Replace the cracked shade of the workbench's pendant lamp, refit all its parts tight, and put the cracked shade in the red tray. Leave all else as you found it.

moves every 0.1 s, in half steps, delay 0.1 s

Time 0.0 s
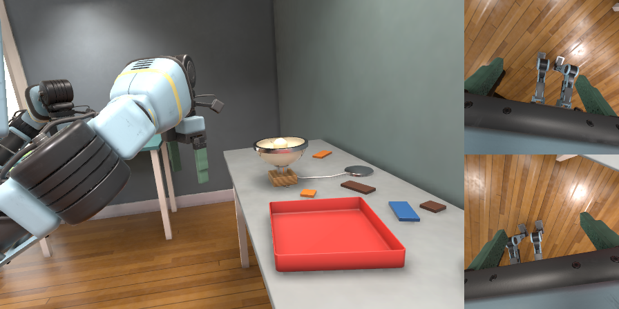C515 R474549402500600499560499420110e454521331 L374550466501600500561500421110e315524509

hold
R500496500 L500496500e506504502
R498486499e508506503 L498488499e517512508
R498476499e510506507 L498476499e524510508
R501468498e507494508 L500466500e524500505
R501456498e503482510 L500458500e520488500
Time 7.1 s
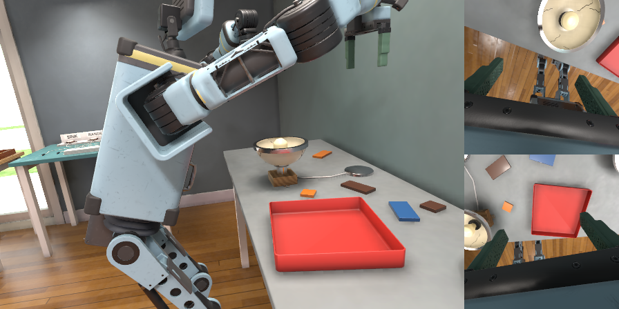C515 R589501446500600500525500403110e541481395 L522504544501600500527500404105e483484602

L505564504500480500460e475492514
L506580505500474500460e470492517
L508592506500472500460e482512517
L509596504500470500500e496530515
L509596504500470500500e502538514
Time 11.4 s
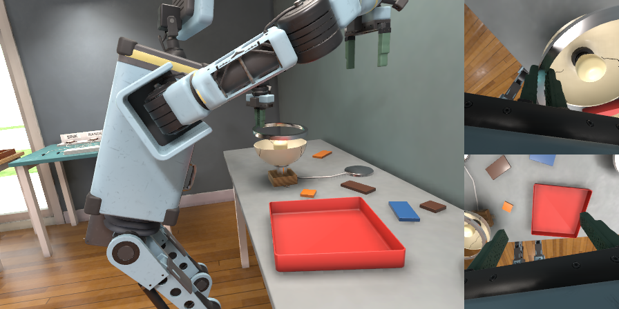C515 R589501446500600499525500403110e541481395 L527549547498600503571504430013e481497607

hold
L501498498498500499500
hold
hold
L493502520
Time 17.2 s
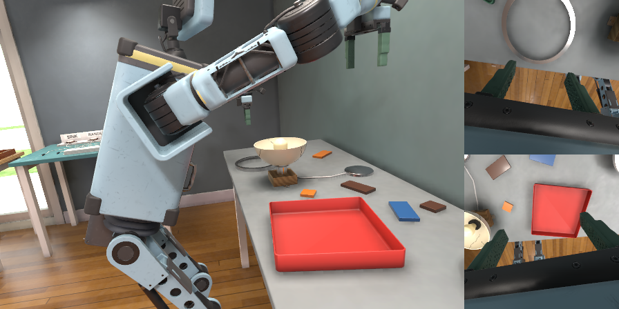C515 R589501446500600499525500403110e542481395 L519553585500600501497501400075e451505621

L547494400497536500500e593480472
L547494400498536499500e594480465
L547494400500534500500e593480459
L547496400500534500500e589482454
L547494400498536499500
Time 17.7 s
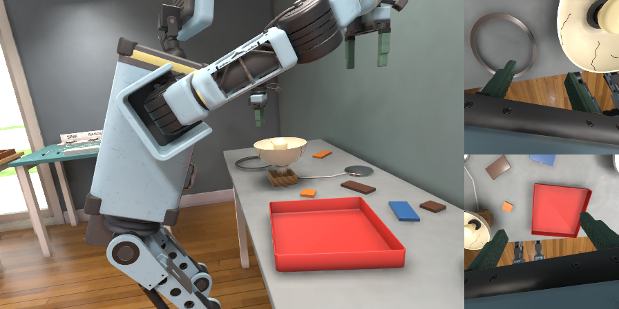C515 R589501446500600499525499403110e542481395 L531551560500600500467500405075e472500613

L547494400498536499500
L545496404498534499500
L541494411498530499500
L533496430500524500500e553492445
L523498452500516500500e534490461
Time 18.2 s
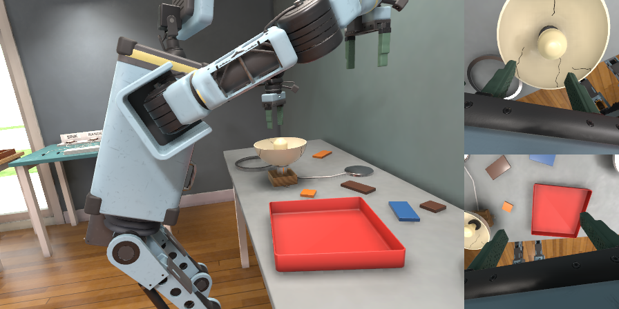C515 R589501446500600499525499403110e541481395 L543550533500600500438500422075e497498594

L511498478498508499500
L502498494
hold
hold
L500520500500500500497
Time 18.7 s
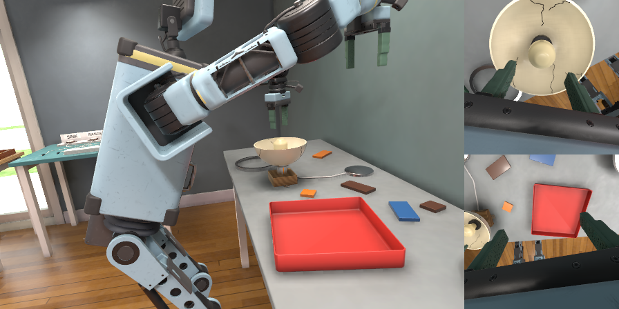C515 R589501446500600499525500403110e542481395 L545549529500600500435500424075e499497592

L500540500500502500500
L497556500
L498562499500502500500
L498564499
L500560500500504500500
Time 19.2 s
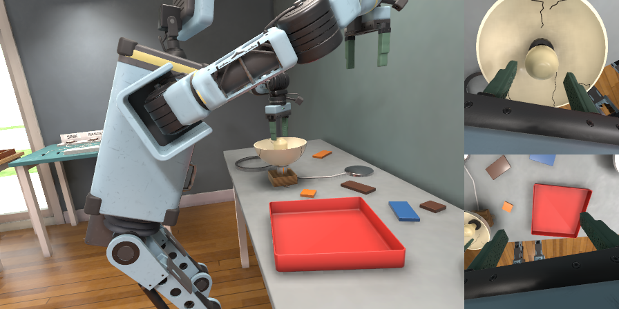C515 R589501446500600499525500403110e542481395 L545564529500600500434500425072e500505592

L500550500
L500538500
L500522500
hold
hold
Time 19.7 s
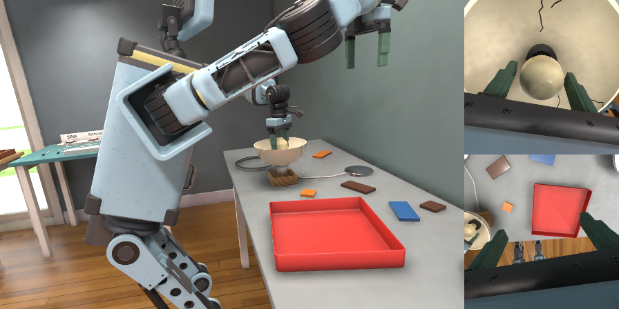C515 R589501446500600499525500403110e542481395 L545572529500600500433500426072e500509592

hold
L500500500500500500480
hold
hold
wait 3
L498500499500476500500e500492500
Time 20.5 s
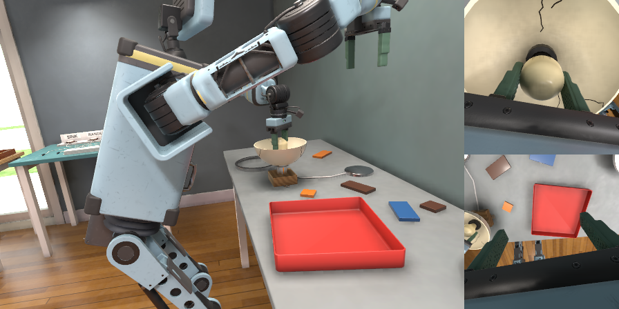C515 R589501446500600499525500403110e542481395 L545572529500600500433500426056e500509592

L498500499500434500496
L500500500502404501500
L500500500502394501500
L500500500503392500500e500494500
L500500500503392500500
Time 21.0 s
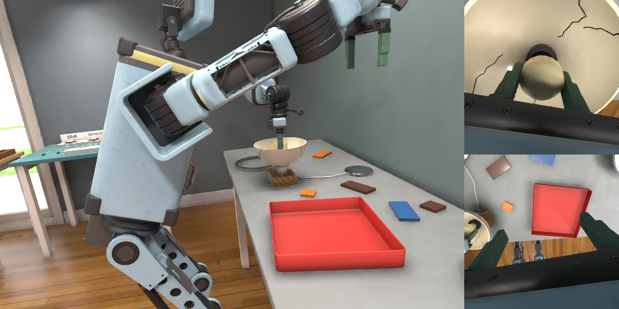C515 R589501446500600499525500403110e542481395 L545572529500600499509499400055e500508592

L499500502503392500500
L499500502503392500500
L499500502503392502500e501492496
L499500502503392502500
L499500502503394502500
